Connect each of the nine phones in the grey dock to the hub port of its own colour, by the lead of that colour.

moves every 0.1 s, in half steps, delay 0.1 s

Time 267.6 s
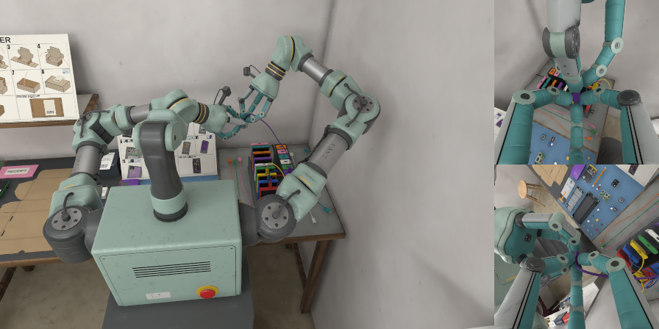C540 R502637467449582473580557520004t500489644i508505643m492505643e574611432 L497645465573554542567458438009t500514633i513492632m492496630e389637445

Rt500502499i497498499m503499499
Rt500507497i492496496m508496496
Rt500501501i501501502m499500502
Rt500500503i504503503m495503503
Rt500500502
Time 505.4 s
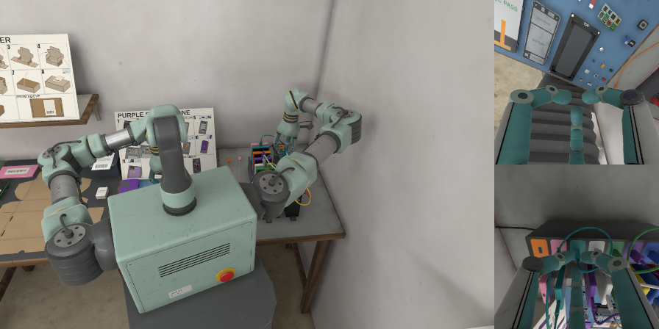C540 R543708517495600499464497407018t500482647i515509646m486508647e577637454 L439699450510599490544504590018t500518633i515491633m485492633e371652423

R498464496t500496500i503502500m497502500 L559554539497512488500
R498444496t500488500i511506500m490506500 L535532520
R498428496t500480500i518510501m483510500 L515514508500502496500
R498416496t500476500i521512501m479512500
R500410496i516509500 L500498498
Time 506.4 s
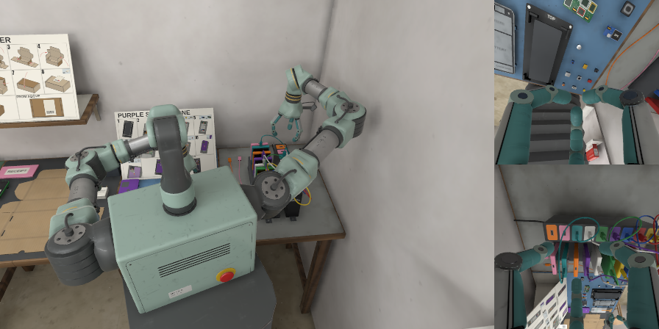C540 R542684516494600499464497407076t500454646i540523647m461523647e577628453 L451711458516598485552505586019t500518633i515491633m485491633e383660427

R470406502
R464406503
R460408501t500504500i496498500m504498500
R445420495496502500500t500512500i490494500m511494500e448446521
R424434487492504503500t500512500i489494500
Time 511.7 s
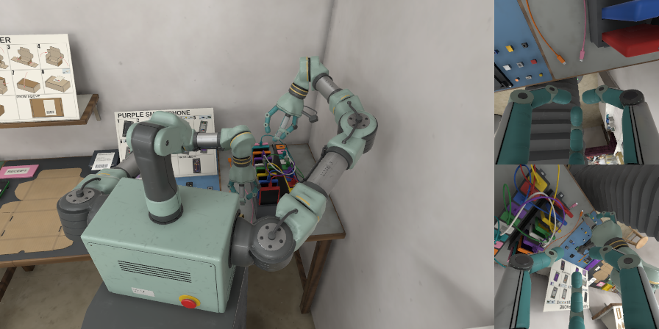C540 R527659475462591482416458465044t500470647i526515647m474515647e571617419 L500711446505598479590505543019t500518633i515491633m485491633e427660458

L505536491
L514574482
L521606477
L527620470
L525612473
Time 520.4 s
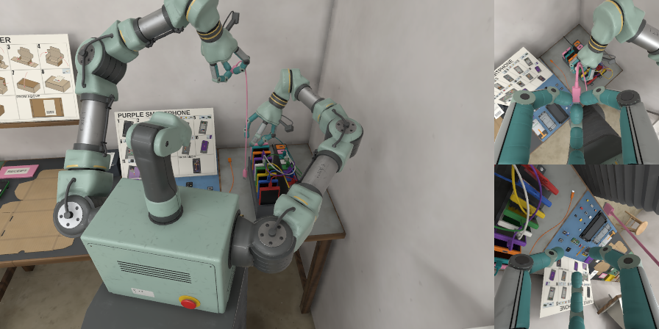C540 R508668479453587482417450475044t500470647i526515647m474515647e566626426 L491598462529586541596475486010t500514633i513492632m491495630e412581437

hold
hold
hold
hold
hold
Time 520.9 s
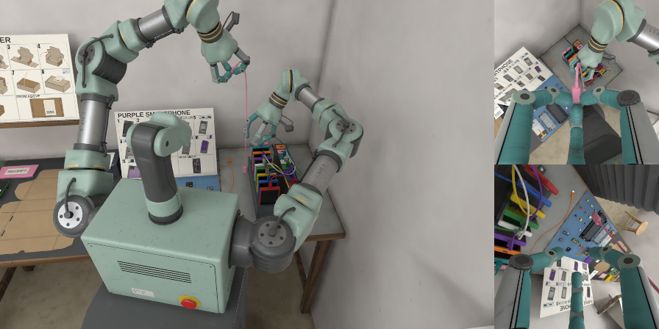C540 R508668479453587482417450476044t500470647i526515647m474515647e566626426 L491599462528586541596475486010t500514633i513492632m491495630e412581437

hold
hold
hold
hold
hold
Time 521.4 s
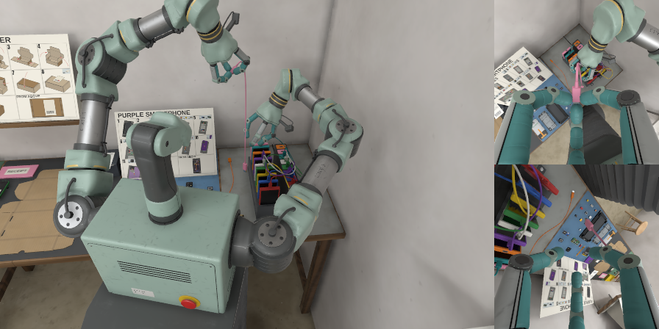C540 R508668479453587482417450476044t500470647i526515647m474515647e566626426 L491599462528587541596475486010t500514633i513492632m491495630e412581437

hold
hold
hold
hold
hold
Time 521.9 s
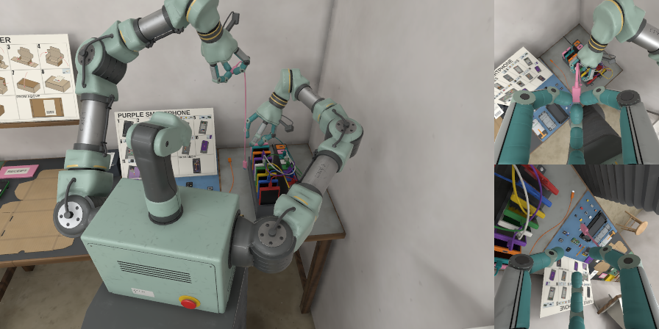C540 R508668479453587482417450475044t500470647i526515647m474515647e566626426 L491599462528587541596475486010t500514633i513492632m491495630e412581437

hold
hold
hold
hold
hold
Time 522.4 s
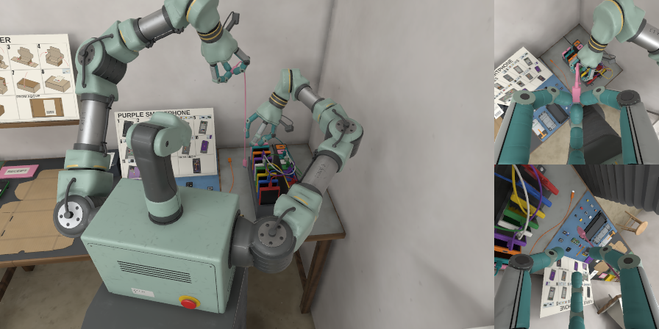C540 R508668479453587482417450475044t500470647i526515647m474515647e566626426 L491599462528587541596475486010t500514633i513492632m491495630e412581437

hold
hold
hold
hold
hold
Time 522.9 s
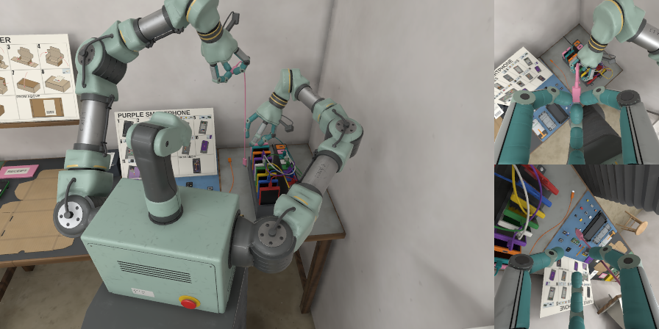C540 R508668479453587482417450475044t500470647i526515647m474515647e566626426 L491599462528587541596475486010t500514633i513492632m491495630e412581437

hold
hold
hold
hold
hold
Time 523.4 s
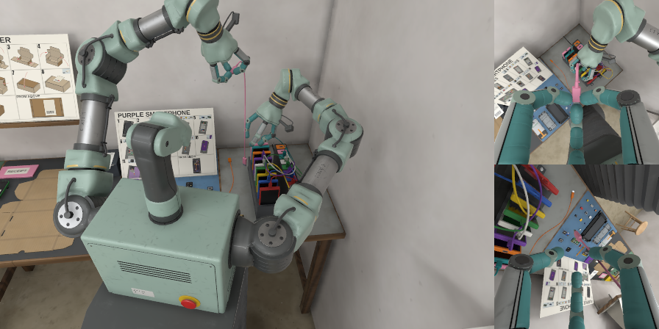C540 R508668479453587482417450475044t500470647i526515647m474515647e566626426 L491599462528587541596475486010t500514633i513492632m491495630e412581437

hold
hold
hold
hold
hold
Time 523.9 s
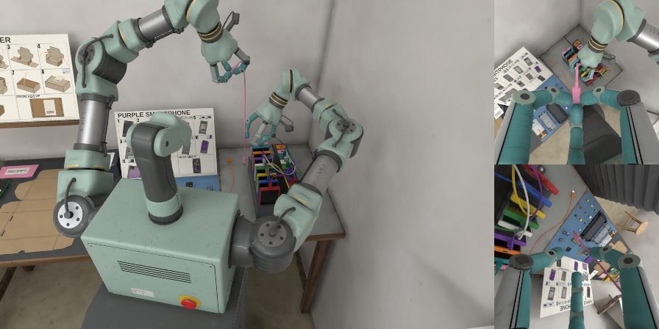C540 R508668479453587482417450475044t500470647i526515647m474515647e566626426 L491599462528587541596475486010t500514633i513492632m491495630e412581437

hold
hold
hold
hold
hold
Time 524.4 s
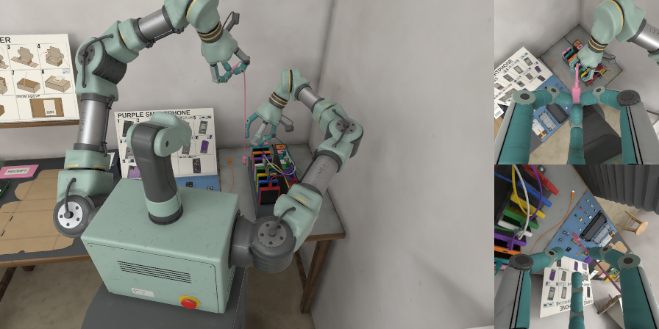C540 R508668479453587482417450475044t500470647i526515647m474515647e566626426 L491599462528587541596475486010t500514633i513492632m491495630e412581437

R496498497500492500500t500503500i498499500m502498500
R492500497500482500500t500504499i496498499m504497499
R486504498500464500500t500502500i498499500m502499500
R480508499500448500500t500503499i495497499m505498499
R476512499500436500500t500500501i500500501m500500501 L496498497
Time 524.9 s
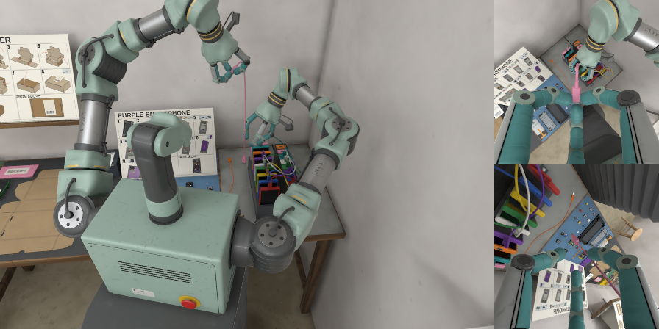C540 R508668478455587477420450467038t500473646i523513646m477513646e564626427 L491599462528587541596475486010t500514633i513492632m491495630e412581437

R473512497500432500500
R477508497502442500500
R483504496502458500500i501501500
R491500495502474500500
R495500495500488500500
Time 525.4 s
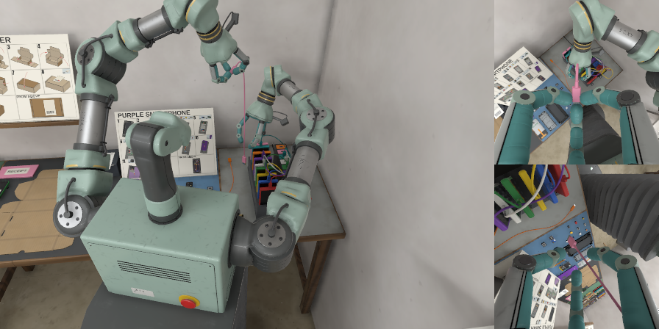C540 R504671478467587463438450439038t500473647i523513647m477513647e550623434 L490599462529587541596475486010t500514633i513492632m491495630e412581437

hold
hold
hold
hold
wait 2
R499498494
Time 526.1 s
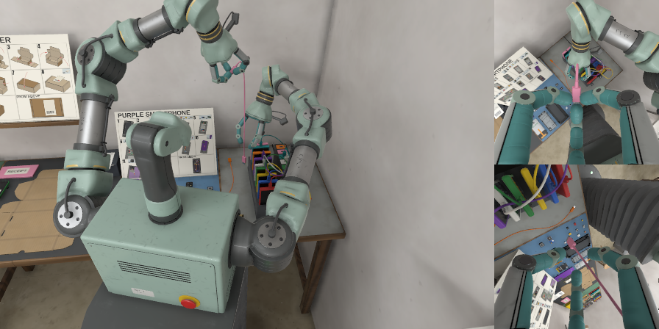C540 R504671478468587461440450437038t500473647i523514647m477513647e548622434 L490599462529586541596475486010t500514633i513492632m491495630e412581437

R501498494
hold
hold
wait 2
R493510491t500506500i495497500m505497500
R488522487
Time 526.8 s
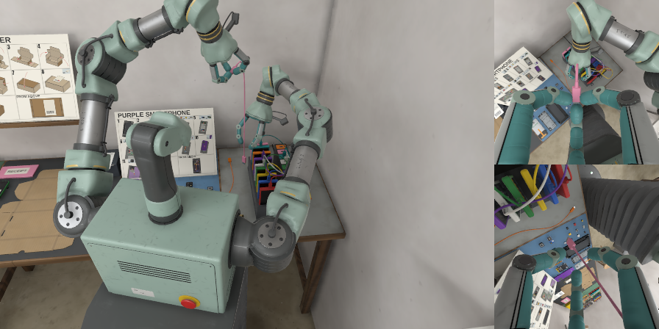C540 R504671478468587462440450437038t500473647i523514647m477513647e548623434 L491599462529587541596475486010t500514633i513492632m491495630e412581437

R481540480t500506500m505497500
R477550477t500505500i495497500m504498500
R477550477t500504498i496497498m505497498
R479544478t500502500i497498500m502499500
R484528486m501500500
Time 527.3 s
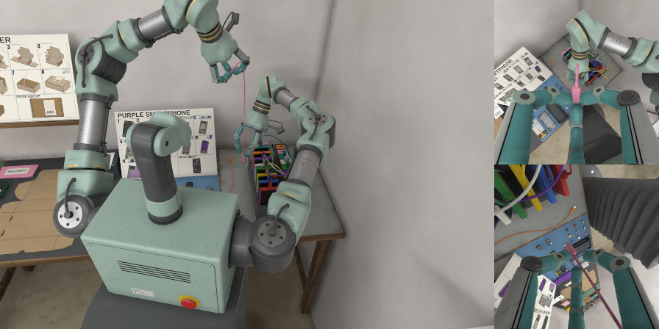C540 R501679475468587461440450437020t500482646i516509646m485509646e551627434 L491599462529587541596475486010t500514633i513492632m491495630e412581437

hold
R495504495
Rt500505500i496498500m504497500
R500498496500498500500t500506500i495497500m505497500
Rt500506500
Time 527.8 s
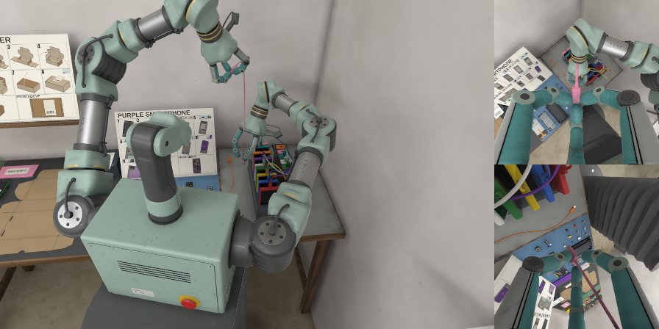C540 R500682474468587462440450437016t500484647i514508647m486508647e552630434 L491599462529586541596475486010t500514633i513492632m491495630e412581437

Rt500506500i495497500m505497500
Rt500503499i497499499m503498499
Rt500505497i493496496m507496496
Rt500506496i492495495m508495495
Rt500507497i492495496m508495496 Lt500497499i496506496m501500500
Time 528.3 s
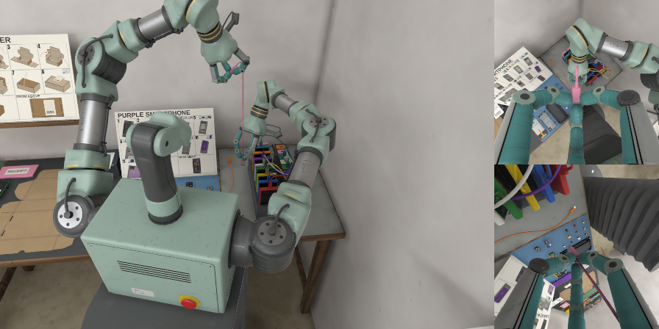C540 R500682474468587461441450437004t500490646i509506646m492505646e552630434 L491599462529587541596475486010t500514633i513492632m491495630e412581437

Lt500498499
Rt500506497i492495496m507496496 Li497505497
Rt500507497i491495495m508495495 Lt500497498
Rt500508496i490494494m509494494
Rm510494494
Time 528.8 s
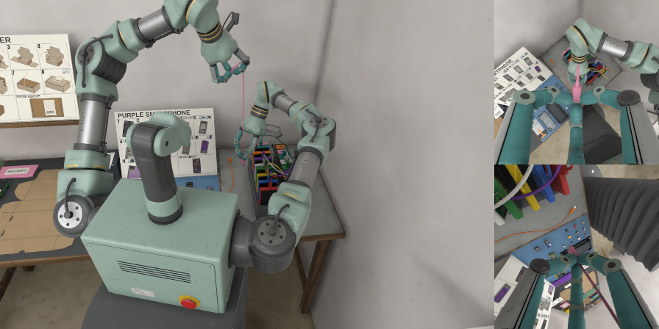C540 R500682474468587461441450437002t500492646i508505646m492505646e552630434 L491599462529587541596475486010t500514633i513492632m492495629e412581437

hold
B500499507
B500497518
B501494532
B501491544
B502489556
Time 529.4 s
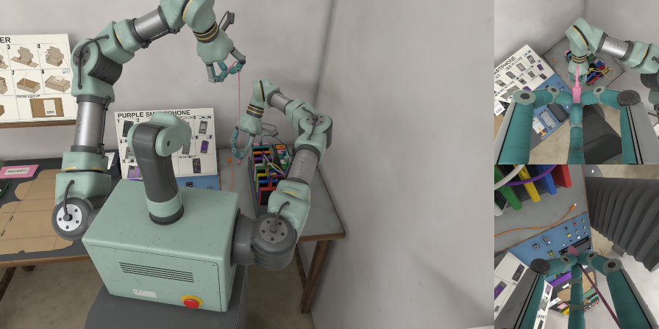C540 R495682475470587460444450434002t500492646i508505646m493505646e549630438 L486599463527586543596475491010t500514633i513492632m492495629e410581434

R500498496 B502488565
B502487573
B502486578
B502485581
B503485580
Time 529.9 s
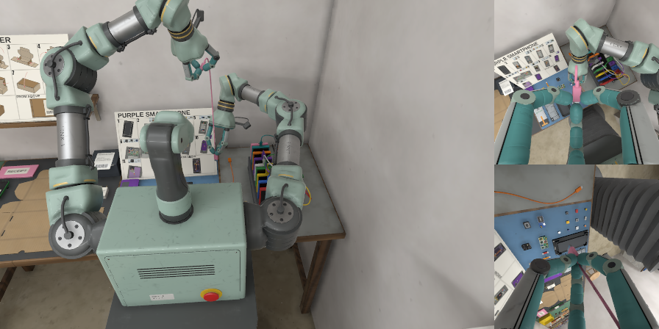C540 R472682480480586454461450423002t500492646i508505646m493505646e533630457 L466599467516587548596475514010t500514633i513492632m492495629e398581420

B503486578
B502487573
B501488567
B501489557
B502491546
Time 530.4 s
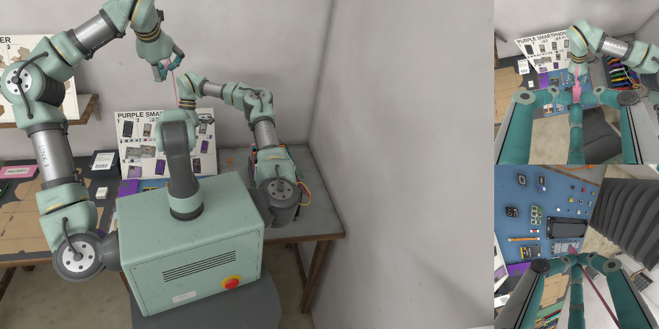C540 R444682479493586450483450415002t500492646i508505646m493505646e509630473 L442599465503587550589475539010t500514633i513492632m492495629e389581402

B501494534
B501496521
hold
hold
hold
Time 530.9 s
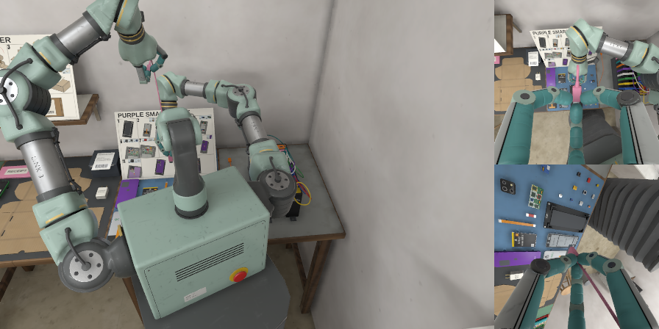C540 R433682477499587450492450414002t500492646i508505646m493505646e498630478 L433599462497586550584475548010t500514633i513492632m492495629e387581394

hold
hold
hold
hold
R514498502 L510510503502506500500
R532498510502498500500 L526524511504514498500
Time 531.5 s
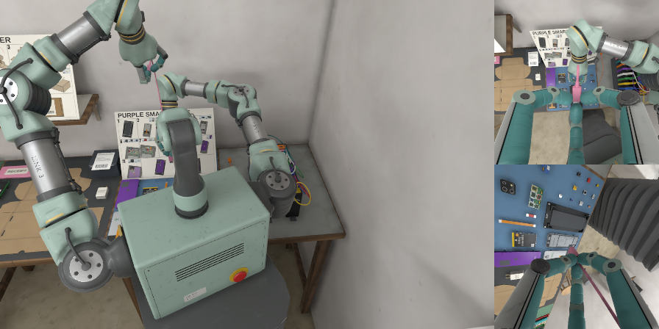C540 R433682477499587450492450414002t500492646i508505646m493505646e499630477 L433599462497586550584475548010t500514633i513492632m492495629e387581394

R564500524 L551552524509526495500
R593502537504496500500 L577576539513538492500
R617502548504496500500 L597596548517548492500
R630502554506494499500 L608608555519554490500
R636502555 L612612556521558489500
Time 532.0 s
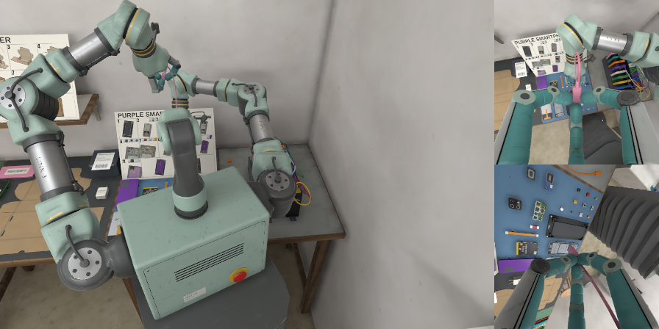C540 R445682482500587451493451413002t500492646i508505646m493505646e509629479 L443609467509583554590470531010t500514633i513492632m492495630e385590402

R636502555506494497500 L612614556521558489500e509640584
R636502555 L612612554521558487500i496505496
R634502554506494497500 L610614555521558487500i497505497
R634502556506494497500 L610614557521558487500
R634502556506494497500 L610614557521558489500
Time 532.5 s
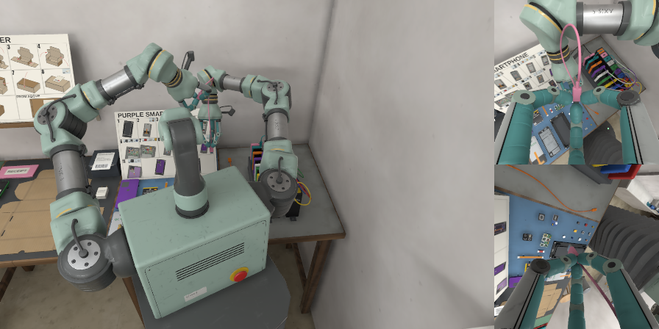C540 R471684494502589454495454411002t500492646i508505646m493505646e527626479 L465631479536575556592463491010t500514633i513492632m492495630e387615417

R636502555506494497500 L610612559521558489500i496505496
R636502555506494497500 L606608555521556489500t500496498i495505496m501501500
R636502553 L591592547517548490500t500495497i494506495m502502499
R636502555506494497500 L569572536513536492500
R634502554 L541544521509522495500m501501499
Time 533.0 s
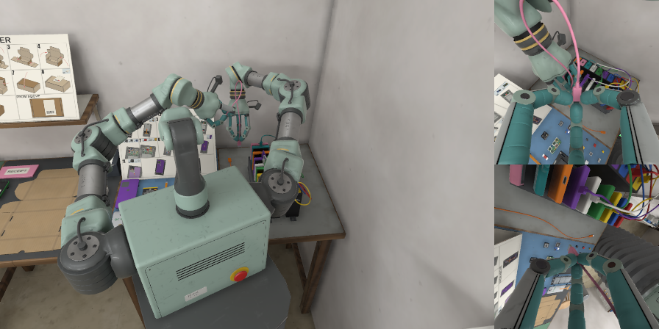C540 R497685506504590457498457410002t500492646i508505646m493505646e541624477 L487652491560565547579460453009t500514634i513492632m493496629e397640426

R634502554506494497500 Lt500497498i497505497m498499501
R634502554506494497500
R632502554506494497500
R623516551506494497500
R610532545e481546512
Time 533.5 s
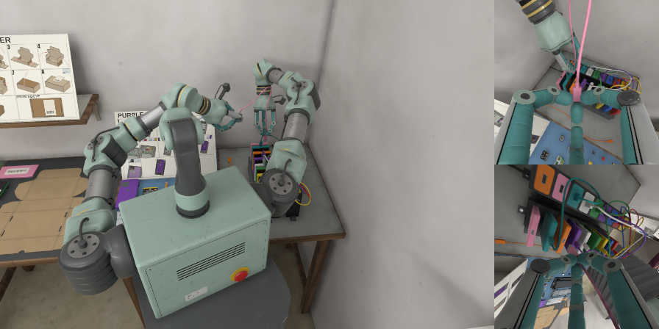C540 R523686517506591460501460408002t500492646i508505646m493505646e546624475 L492658494566562543573461444009t500515633i512492632m492495630e401646427

R587558533e480566515
R563574522e476572515
R537572509 L500496496
R520558501
R508536497
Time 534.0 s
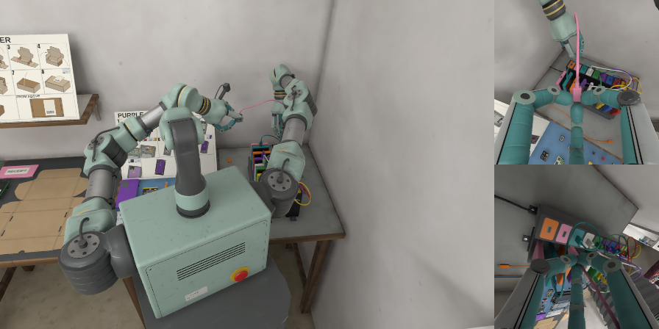C540 R540696525508592461502461408002t500492646i508505646m493505646e545633477 L492658494566562543573461444010t500515633i512492632m492495630e401646427

hold
hold
hold
L500498496
hold
hold
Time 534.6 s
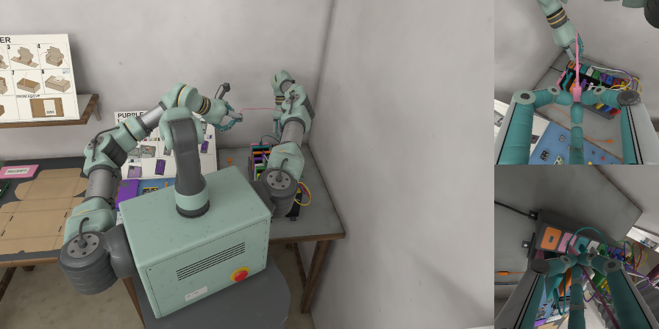C540 R541701526508592462502461408002t500492646i508505646m493505646e544637478 L492658494566562543573461444010t500515633i512492632m492495630e401645427

hold
hold
R497494488
R495494489
hold
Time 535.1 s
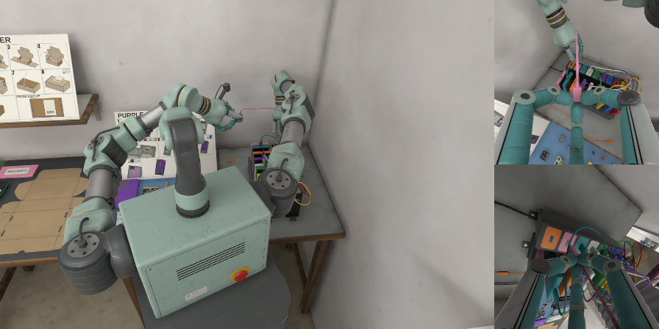C540 R541701526508592462502461408002t500492646i508505646m493505646e544637478 L492658494566562543573461444010t500515633i512492632m492495630e401645427

hold
hold
R503506494502508500500
R505514495502516502500
R505520495500518502500
R503520494500516502500
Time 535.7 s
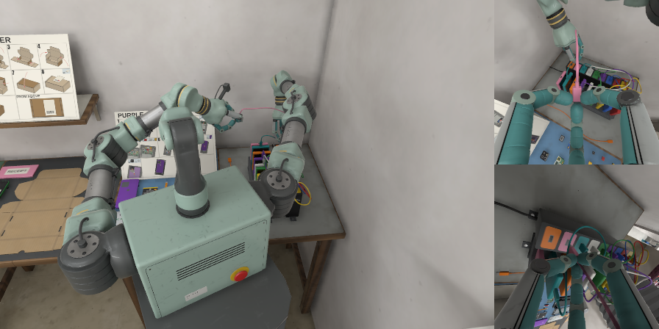C540 R541702525507592462500462408002t500492646i508505646m493505646e545637477 L492658494566562543573461444010t500515633i512492632m492495630e401646427

R499518490
R497514488
R497514490
R499514492
R499510492 Lt500496497m501500500
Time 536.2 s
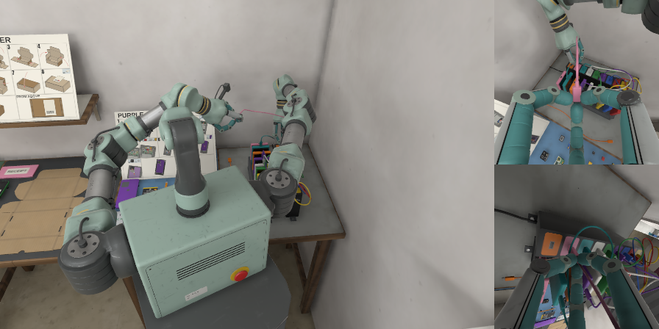C540 R541706525504592462494462408002t500492646i508505646m493505646e545640478 L492658494566562543573461444010t500515634i512492632m492495630e401645427

Lt500495497i496506496m502501499
hold
Li495506496
Lt500496498i498505498m498499501
Lm498499501
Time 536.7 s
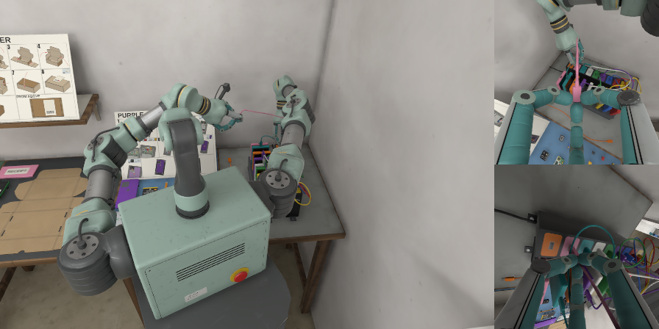C540 R541707525503592462493462408002t500493645i509506646m493505646e545641478 L492658494566562543573461444008t500514633i512492632m493496629e402646428

R499508494
R500512496
R500516498
R500522498
R500522498
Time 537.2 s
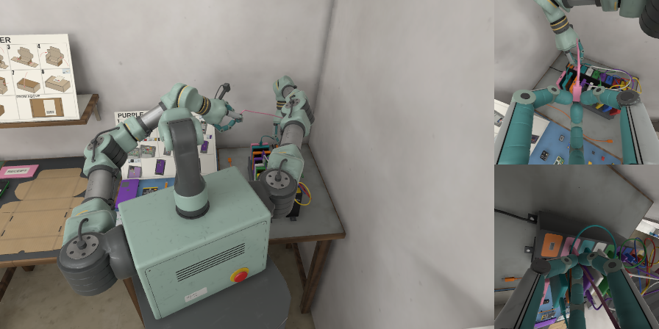C540 R541707525503592462493462408002t500494645i509506646m493506646e544641478 L492658494566562543573461444010t500514634i513493633m492495630e402646428

R500518496 Lt500496497i496504496
Li495505496m501501500
Lt500495496i494505494m502501499
hold
Li494506495
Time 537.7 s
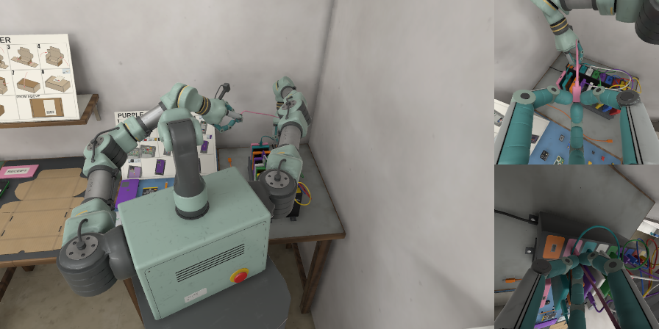C540 R541708526503592462493462408000t500495644i509506646m493506646e542643479 L492658494566562543573461444009t500514633i513493633m493496629e402646428

hold
hold
R499510494
R499506494
R499502492t500500499i493495496m504495497
R499498492t500493501i500499498m497499499
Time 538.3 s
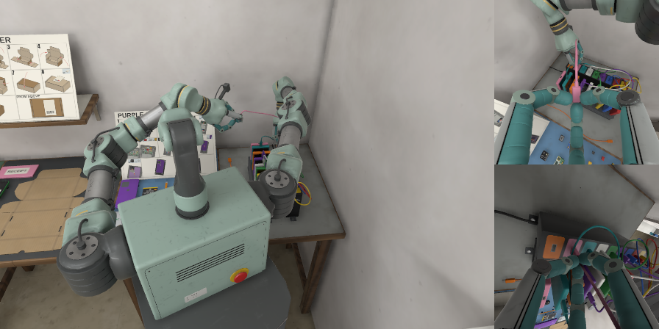C540 R541708526503592461493462408000t500495644i509506646m494506646e542643479 L492658494566562543573461444009t500514633i513492632m493496629e402646428

R499496492t500488503i505502500m492502501
Rt500488503i506503501m491503502
Rt500491502i507503502m491504502
R499490492t500497501m496502501
R499476494502500500500t500499500i501501500m499501500
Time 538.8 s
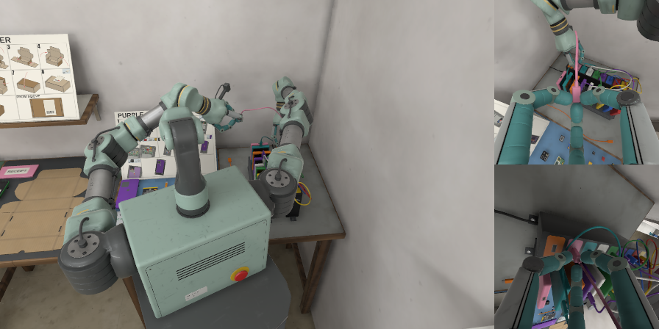C540 R541709526503592461494462408018t500483647i514508647m486508647e543642478 L492658494566562543573461444009t500514633i513492632m493496629e401646427

R500460496504500500500t500496500i503502500m498502500
R501436510514500498500t500496500i502501500
R501416522524500497500t500498500i501501500m499501500
R498398529534494500500
R491390523539484505500t500501500
